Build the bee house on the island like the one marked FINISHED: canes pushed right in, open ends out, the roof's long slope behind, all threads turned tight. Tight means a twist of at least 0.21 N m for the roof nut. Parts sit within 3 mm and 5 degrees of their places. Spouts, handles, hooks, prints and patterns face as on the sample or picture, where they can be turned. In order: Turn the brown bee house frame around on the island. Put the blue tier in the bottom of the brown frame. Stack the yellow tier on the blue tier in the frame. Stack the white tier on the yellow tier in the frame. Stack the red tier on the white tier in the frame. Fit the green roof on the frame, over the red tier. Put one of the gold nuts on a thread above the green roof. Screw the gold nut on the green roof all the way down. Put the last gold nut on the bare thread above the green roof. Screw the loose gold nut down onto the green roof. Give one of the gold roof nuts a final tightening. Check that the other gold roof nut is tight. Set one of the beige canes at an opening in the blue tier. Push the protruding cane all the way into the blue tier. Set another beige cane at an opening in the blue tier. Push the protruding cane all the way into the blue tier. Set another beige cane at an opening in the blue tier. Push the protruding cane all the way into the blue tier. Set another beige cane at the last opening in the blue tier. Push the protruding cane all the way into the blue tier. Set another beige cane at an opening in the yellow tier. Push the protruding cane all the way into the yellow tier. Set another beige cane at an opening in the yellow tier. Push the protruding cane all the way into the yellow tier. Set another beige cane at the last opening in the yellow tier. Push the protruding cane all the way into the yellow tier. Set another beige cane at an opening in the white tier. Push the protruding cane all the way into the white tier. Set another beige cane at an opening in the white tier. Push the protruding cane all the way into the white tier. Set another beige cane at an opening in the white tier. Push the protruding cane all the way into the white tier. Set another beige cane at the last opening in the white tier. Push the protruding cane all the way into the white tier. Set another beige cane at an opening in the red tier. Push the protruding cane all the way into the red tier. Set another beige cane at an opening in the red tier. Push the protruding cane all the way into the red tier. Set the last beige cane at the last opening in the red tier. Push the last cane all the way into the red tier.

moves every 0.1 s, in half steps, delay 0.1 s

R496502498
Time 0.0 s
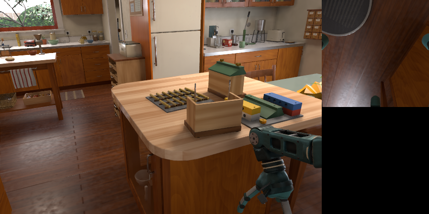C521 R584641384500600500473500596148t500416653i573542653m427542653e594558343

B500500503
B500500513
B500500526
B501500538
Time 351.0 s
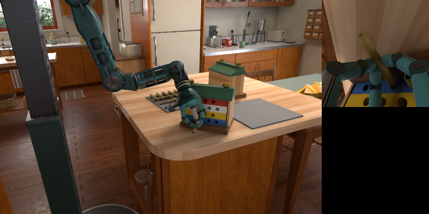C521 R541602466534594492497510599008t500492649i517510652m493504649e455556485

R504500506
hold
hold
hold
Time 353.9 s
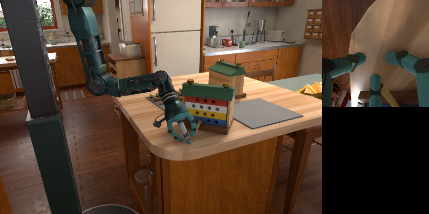C521 R527607447537593497492506600036t500474653i523513652m477513652e440559481

hold
hold
hold
R504500500510496496500
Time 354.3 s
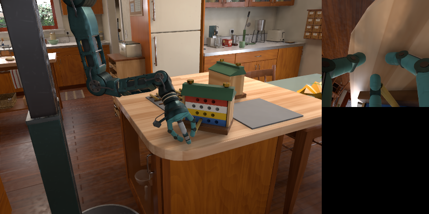C521 R527607447537593497492506600036t500474653i523513652m477513652e440559481

R508502502520490490500
R510502506526488486500
R510500512530488484500
R510496514534486482500
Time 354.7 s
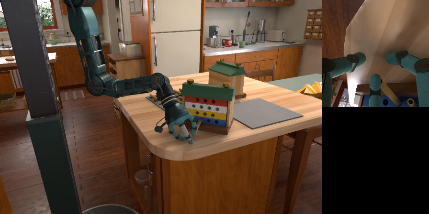C521 R529608450544588518484488598035t500474653i523513652m478513652e440559480

R508494514534486482500
R510490516522492488500m497502502
R512490524508496496500
R520494542m493504503
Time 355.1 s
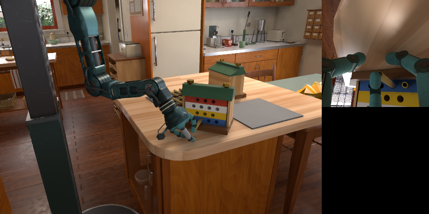C521 R531606453550580535476474594031t500474653i523513652m484510650e440559480

R529498560m491505504
R533500570m489506504
R533502570m486508506
R527504556m484509506
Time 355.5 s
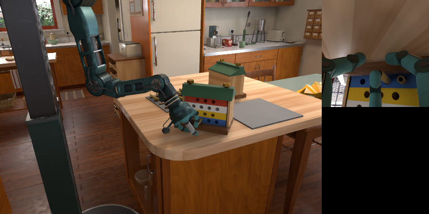C521 R537605464550580534476474594029t500474653i523513652m486508649e441559481

R518504540m481511507
Rm482510505
R504502508m485509504
R500500488
